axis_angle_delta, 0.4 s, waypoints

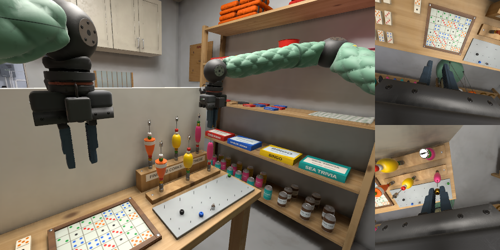R 715 -64 227, 0 0 -100, 5 -100 0, 12. L 568 410 257, 0 0 -100, 5 -100 0, 24. Camera 215 438 401, 77 -58 -25, -60 -80 3

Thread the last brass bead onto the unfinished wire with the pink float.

right position: 0.1 0.1 -2.0; rotation: 0.91 0.33 0.26 0.1; gripper: 0.0
left position: 0.0 0.0 0.0; rotation: 0.81 0.20 -0.56 0.1
